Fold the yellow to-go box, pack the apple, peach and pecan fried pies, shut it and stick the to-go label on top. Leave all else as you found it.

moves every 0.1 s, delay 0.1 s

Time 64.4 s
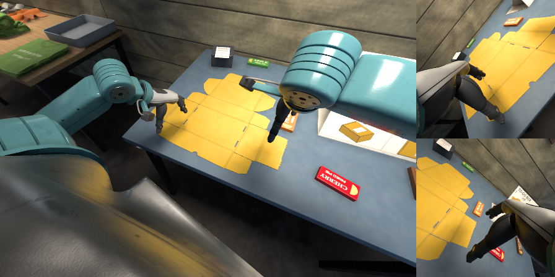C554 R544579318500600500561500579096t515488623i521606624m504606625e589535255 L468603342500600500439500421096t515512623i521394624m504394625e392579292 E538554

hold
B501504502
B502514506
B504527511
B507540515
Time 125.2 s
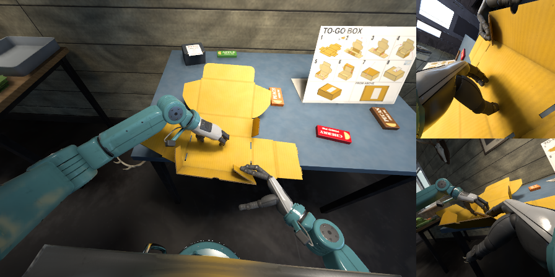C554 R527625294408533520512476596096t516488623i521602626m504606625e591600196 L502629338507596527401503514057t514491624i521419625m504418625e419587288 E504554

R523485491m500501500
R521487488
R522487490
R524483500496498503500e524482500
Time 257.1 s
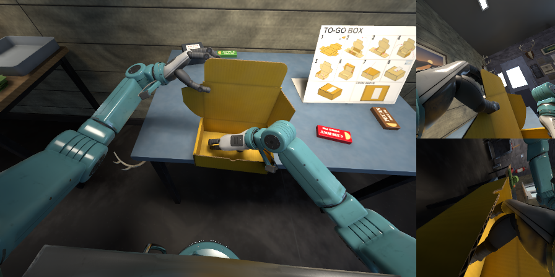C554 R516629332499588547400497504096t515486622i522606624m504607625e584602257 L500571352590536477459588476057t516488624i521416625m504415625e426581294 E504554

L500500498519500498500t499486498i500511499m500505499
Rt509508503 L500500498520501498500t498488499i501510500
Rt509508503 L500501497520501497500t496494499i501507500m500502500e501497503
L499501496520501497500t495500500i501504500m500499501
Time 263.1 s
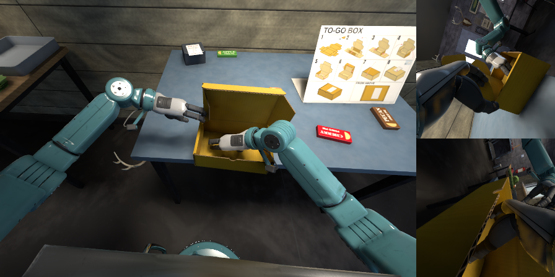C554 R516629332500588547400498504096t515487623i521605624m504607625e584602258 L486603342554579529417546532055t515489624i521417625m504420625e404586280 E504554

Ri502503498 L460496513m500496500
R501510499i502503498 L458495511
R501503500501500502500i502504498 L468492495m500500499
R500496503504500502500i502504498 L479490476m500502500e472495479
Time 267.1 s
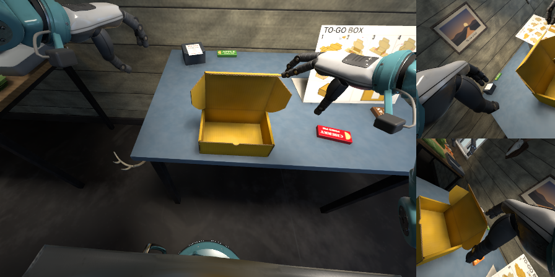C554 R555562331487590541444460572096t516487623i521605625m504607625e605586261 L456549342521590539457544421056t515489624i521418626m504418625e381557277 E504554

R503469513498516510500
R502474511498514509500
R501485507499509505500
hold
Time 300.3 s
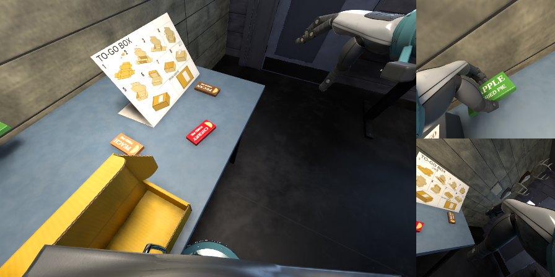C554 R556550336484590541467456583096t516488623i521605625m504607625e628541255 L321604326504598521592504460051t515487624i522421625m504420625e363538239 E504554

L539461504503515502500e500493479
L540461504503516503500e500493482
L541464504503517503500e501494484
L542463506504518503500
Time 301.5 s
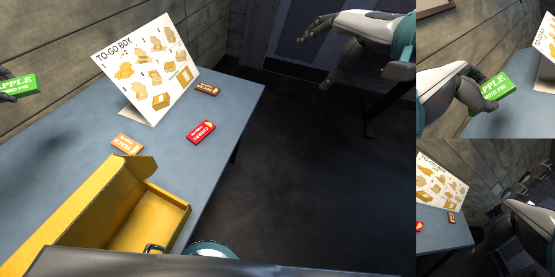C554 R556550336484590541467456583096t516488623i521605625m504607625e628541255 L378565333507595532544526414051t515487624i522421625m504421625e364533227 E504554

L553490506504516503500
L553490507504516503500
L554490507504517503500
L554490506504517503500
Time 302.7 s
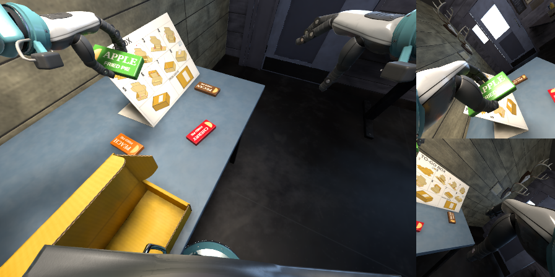C554 R556550336484590541467456584096t516488623i521605625m504607625e628541255 L446552342518591538471542414051t515487624i522421625m504421625e371539265 E504554

L520496502502510502500
L507499501
hold
hold
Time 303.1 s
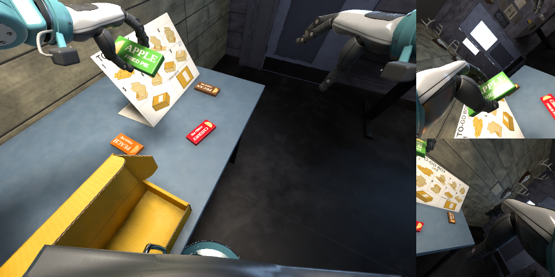C554 R556550336484590541467456583096t516488623i521605625m504607625e628541255 L456550343521590538457543421051t515487624i522421625m504421625e374539272 E504554

hold
B499499503
B497496510
B494493518
B491489527
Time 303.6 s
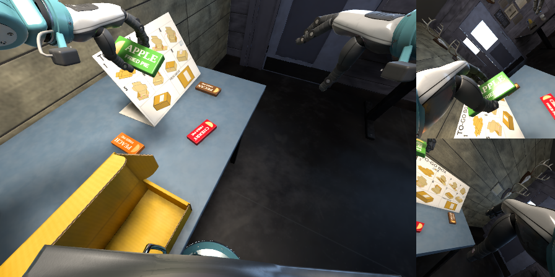C554 R556550336484590541467456583096t516488623i521605625m504607625e628541255 L456550343521590538457543421051t515487624i522421625m504421625e374539272 E504554

L500499499 B488486535
B486482543
B484479550
B483477557
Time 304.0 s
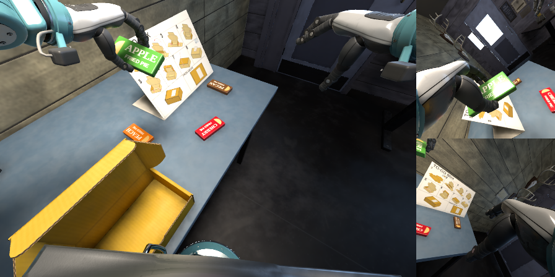C554 R556550336484590541467456584096t516488623i521605625m504607625e628541255 L456550343521590538457543421051t515487624i522421625m504421625e374539272 E504554

B481475563
B479472568
B478470572
B477469576
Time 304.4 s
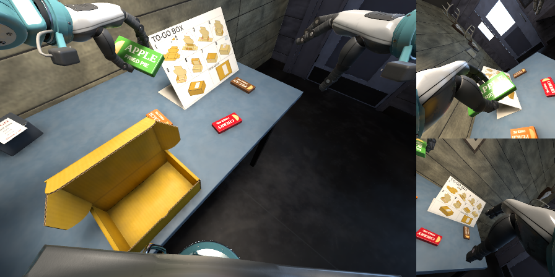C554 R556550336484590541467456584096t516488623i521605625m504607625e628541255 L456550343521590538457544421051t515487624i522421625m504421625e375539272 E504554

B476468579
B476467580
B475466581
B475466581
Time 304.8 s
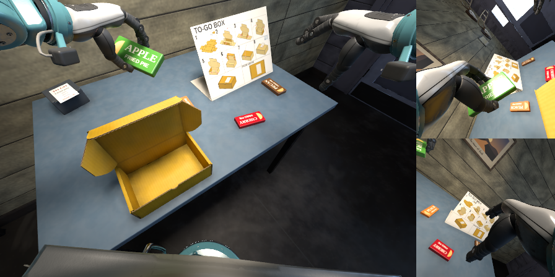C554 R556550336484590541467456584096t516488623i521605625m504607625e628541255 L456550343521590538457544421051t515487624i522421625m504421625e374539272 E504554

B476467580
B477468578
B477469575
B478471572
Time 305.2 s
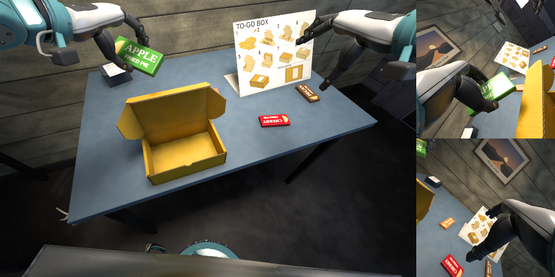C554 R556550336484590541467456584096t516488623i521605625m504607625e628541255 L456550343521590538457544421051t515487624i522421625m504421625e374539272 E504554

B480473567
B481475561
B483477555
B485480549
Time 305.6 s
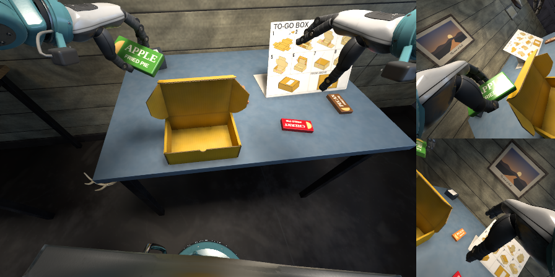C554 R556550336484590541467456584096t516488623i521605625m504607625e628541255 L456550343521590538457544421051t515487624i522421625m504421625e374539272 E504554

Lt502483498i499510499 B487484541
B489487533
B492490525
B495494517
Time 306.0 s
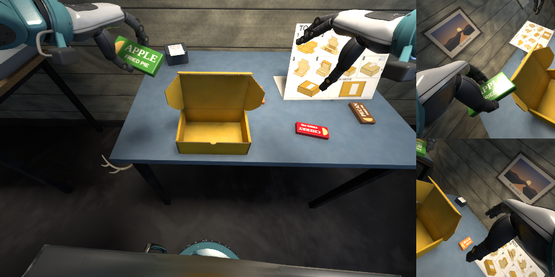C554 R556550336484590541467456583096t516488623i521605625m504607625e628541255 L456550343521590538457544421051t516487625i521421626m504421625e374539272 E504554

B497497508
hold
hold
hold
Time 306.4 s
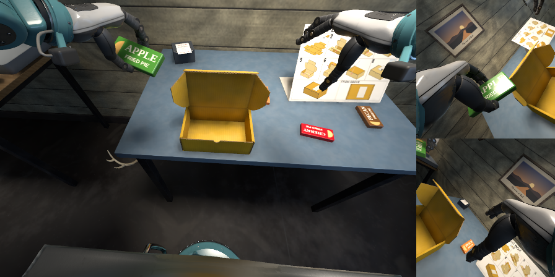C554 R556550336484590541467456583096t516488623i521605625m504607625e628541255 L456550343521590538457543421051t516487625i521421626m504421625e374539272 E504554

hold
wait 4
Lt500483497
hold
hold
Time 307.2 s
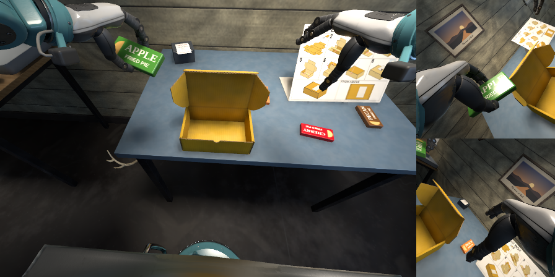C554 R556550336484590541467456583096t516488623i521605625m504607625e628541255 L456550343521590538457543421051t516487624i521421626m504421625e374539272 E504554

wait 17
Lt499483498
hold
L504506498498498500500
L511519493494495499500
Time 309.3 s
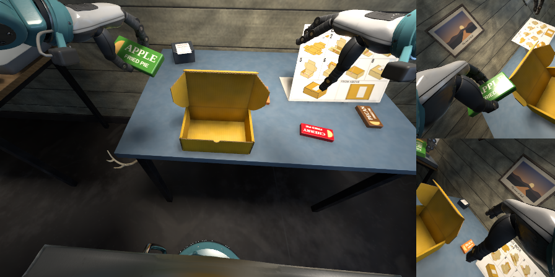C554 R556550336484590541467456583096t516488623i521605625m504607625e628541255 L456550343521590538457543421051t514487624i521421626m504421625e374539272 E504554

L519532489490492498500
L523539487489490498500
L525543486489490498500
L526544486489491498500
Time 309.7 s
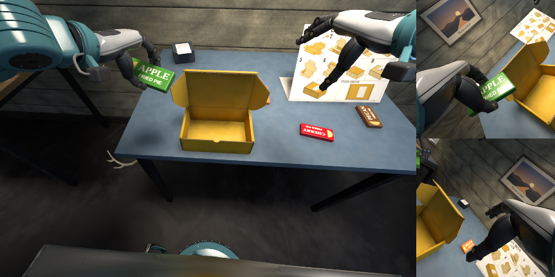C554 R556550336484590541467456583096t516488623i521605625m504607625e628541255 L463562339520594529467534412051t514487624i521421626m504421625e379543278 E504554

L528543489489491498500t502483498e526518524
L532541494489491498500e533518527
L537538502489491499500
L540534509488491499500
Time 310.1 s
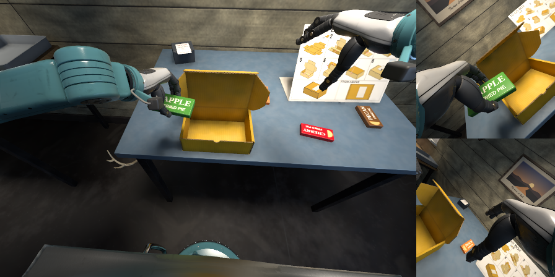C554 R556550336484590541467456583096t516488623i521605625m504607625e628541255 L475580334520597516480520404051t514487624i521421626m504421625e390551289 E504554

L541531514490491498500
L541530515493493498500
L540531515495496499500e542515513
L538534516e538514509
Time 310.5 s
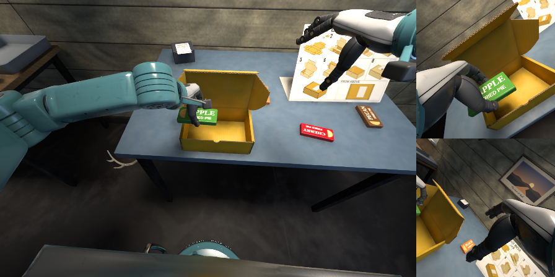C554 R556550336484590541467456584096t516488623i521605625m504607625e628541255 L493595339520598504493505400051t514487624i521421626m504421625e409559299 E504554

L530539516e530517503
L518545515e520520497
L509545512e512520494
L503542508e507519493
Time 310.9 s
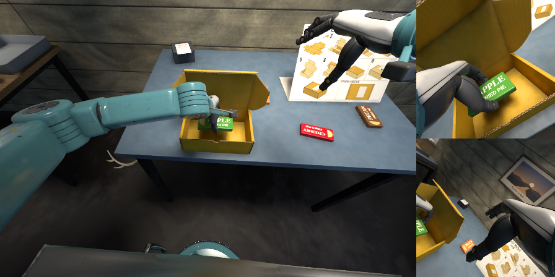C554 R556550336484590541467456583096t516488623i521605625m504607625e628541255 L505611345520598502494503400051t514487624i521421626m504421625e423566301 E504554

L501535505e504516494
L499526503e502511495
L499516501
hold
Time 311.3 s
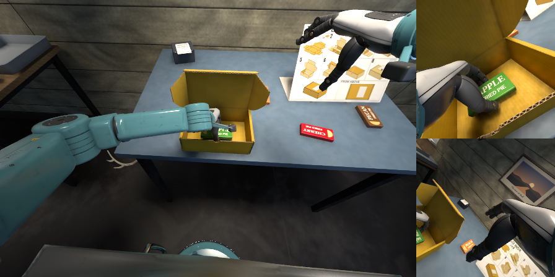C554 R556550336484590541467456584096t516488623i521605625m504607625e628541255 L506627347521598502494503400051t514487624i521421626m504421625e425573299 E504554

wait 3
Lt502488499i500507499m500504499
L500500501t500497500i500502500m500501500
Lt500501500i500499500m500499500
L500500500t500501500i500498500m500498500
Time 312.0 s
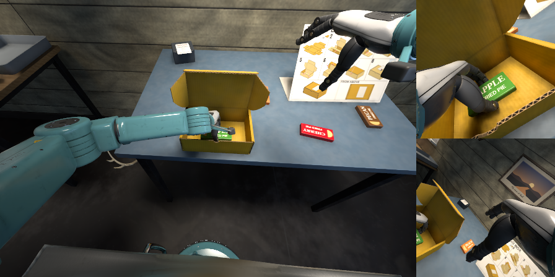C554 R556550336484590541467456583096t516488623i521605625m504607625e628541255 L506628348521598502494504400052t515487624i521421626m504420625e426574298 E504554

Lt500501500i500498500m500498500
Lt500502500i500498500m500497500
Lt500506500i500494500m500494500
Lt500508500i500492500m500492500
Lt500506500
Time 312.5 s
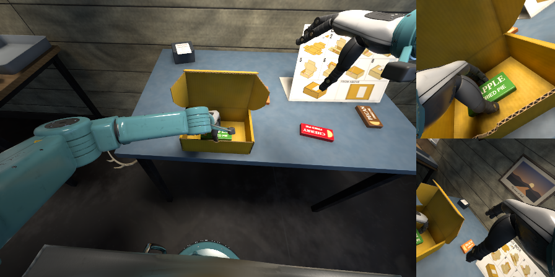C554 R556550336484590541467456583096t516488623i521605625m504607625e628541255 L506628348521598502494504400059t515491624i521417626m504416625e426574298 E504554

hold
hold
hold
hold
L500485498503502500500t501500500
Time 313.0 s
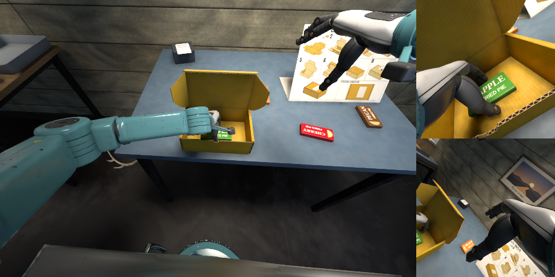C554 R556550336484590541467456583096t516488623i521605625m504607625e628541255 L506628348521598502494504400071t515497624i521411626m504410625e426574298 E504554

L499468495506504501500
L497455492507506501500
L493450489507506501500e483477506
L484451485507506501500e475475503
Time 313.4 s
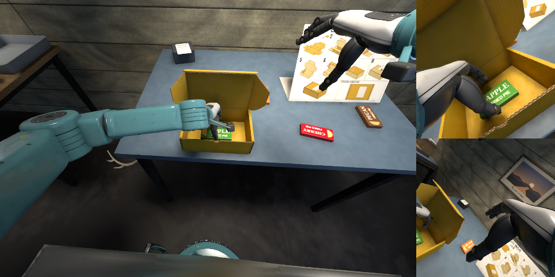C554 R556550336484590541467456583096t516488623i521605625m504607625e628541255 L505614345520597509487512401071t515497624i521411626m504410625e422570299 E504554

L474456481506506502500
L467460479506506502500
L463463479506506501500
L461463482506506501500
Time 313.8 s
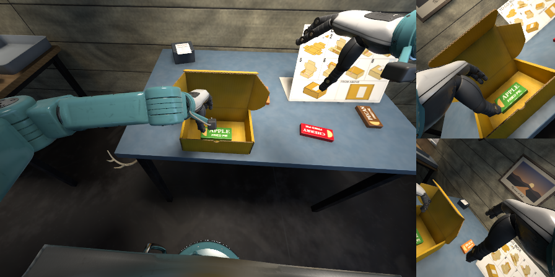C554 R556550336484590541467456583096t516488623i521605625m504607625e628541255 L494595338519597517479521405071t515497624i521411626m504410625e409561298 E504554

L461462487507506502500e459473481
L463460496506506502500
L464458504506505501500
L465457510506505501500
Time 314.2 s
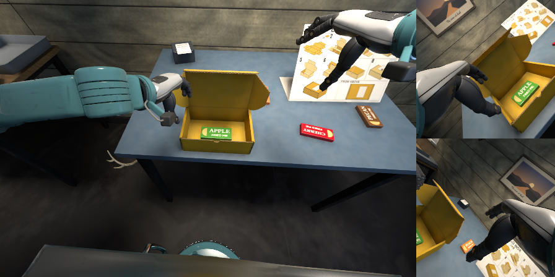C554 R556550336484590541467456583096t516488623i521605625m504607625e628541255 L478578334519595525470530409071t515497624i521411626m504410625e391550290 E504554

L466457513507506502500
L467457514507506501500
L468459513507506501500
L471464511506506501500
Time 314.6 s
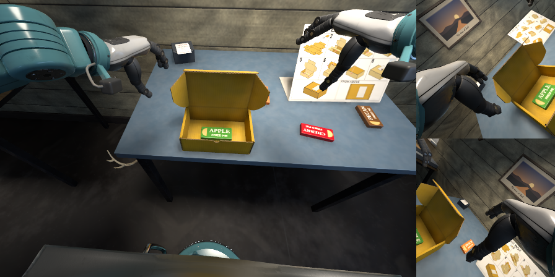C554 R556550336484590541467456583096t516488623i521605625m504607625e628541255 L464560339520592533462539416071t515497624i521411626m504410625e379542278 E504554

L476471509506505501500
L486483506504503501500
hold
hold
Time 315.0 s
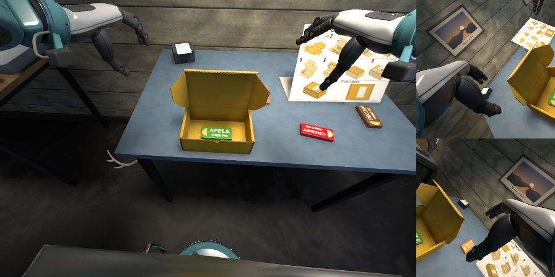C554 R556550336484590541467456583096t516488623i521605625m504607625e628541255 L455550343521590538457544421071t515497624i521411626m504410625e373538271 E504554

hold
hold
L500500500
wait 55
B501496500
B503490500
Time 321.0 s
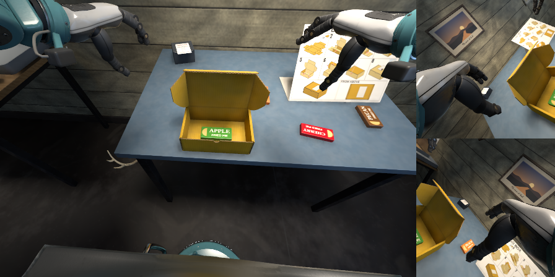C554 R556550336484590541467456583096t516488623i521605625m504607625e628541255 L456550343521590538457544421071t515497624i521411626m504410625e373538271 E504554

B505483500
B506477500
B508470500
B510464500
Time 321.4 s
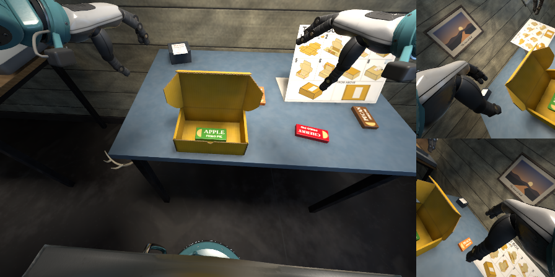C554 R556550336484590541467456584096t516488623i521605625m504607625e628541255 L456550343521590538457544421071t515497624i521411626m504410625e374538271 E504554

B511459500
B512454500
B514449499
B515444499
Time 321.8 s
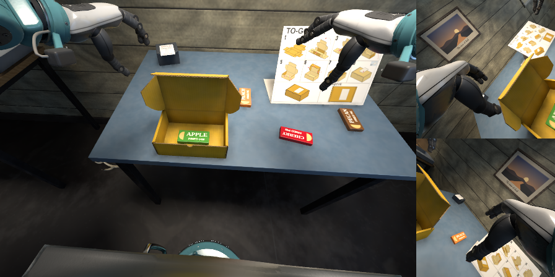C554 R556550336484590541467456583096t516488623i521605625m504607625e628541255 L456550343521590538457544421071t515497624i521411626m504410625e374538271 E504554

B516441500
B517438500
B518435500
B518433500
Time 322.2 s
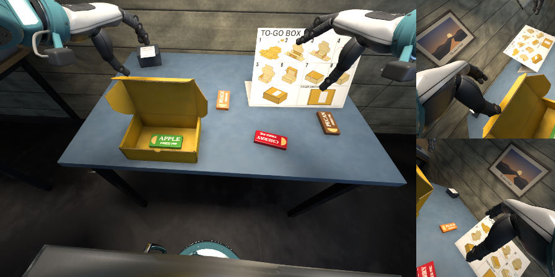C554 R556550336484590541467456583096t516488623i521605625m504607625e628541255 L456550343521590538457544421071t515497624i521411626m504410625e374538271 E504554

B519431500
B519431500
B519431500
B518432500
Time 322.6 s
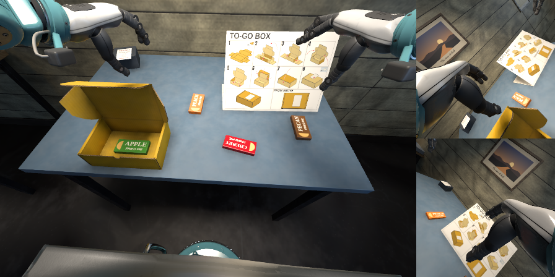C554 R556550336484590541467456583096t516488623i521605625m504607625e628541255 L455550343521590538457544421071t515497624i521411626m504410625e373538271 E504554

B518433500
B518434500
B517436500
B516440499
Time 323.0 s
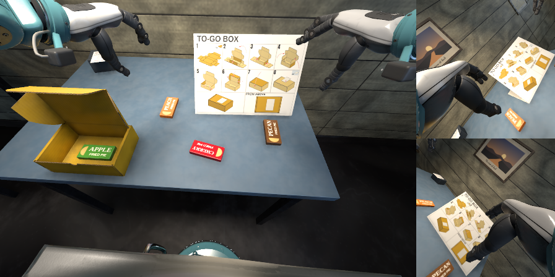C554 R556550336484590541467456583096t516488623i521605625m504607625e628541255 L456550343521590538457544421071t515497624i521411626m504410625e373538271 E504554

B515444499
B514448500
B513452500
B512458500
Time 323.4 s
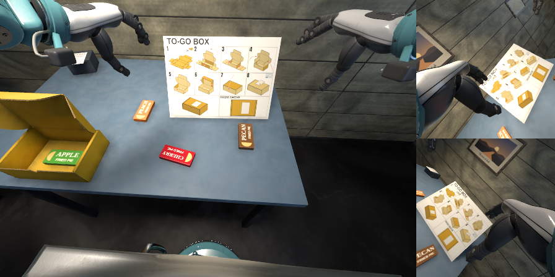C554 R556550336484590541467456583096t516488623i521605625m504607625e628541255 L455550343521590538457544421071t515497624i521411626m504410625e373538271 E504554

B510463500
B508469500
B507475500
B505482500
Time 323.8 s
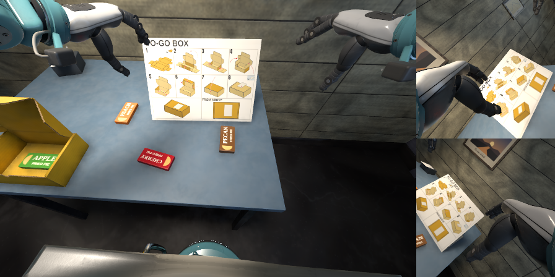C554 R556550336484590541467456583096t516488623i521605625m504607625e628541255 L455550343521590538457544421071t515497624i521411626m504410625e373538271 E504554

B503488500
hold
hold
hold
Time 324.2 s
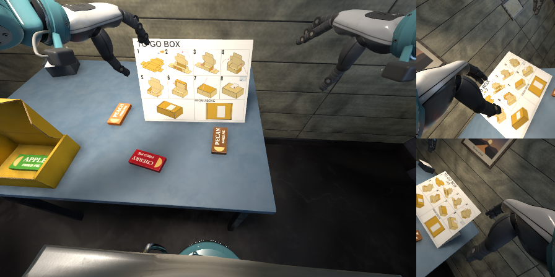C554 R556550336484590541467456583096t516488623i521605625m504607625e628541255 L455550343521590538457544421071t515497624i521411626m504410625e373538271 E504554

hold
hold
hold
hold
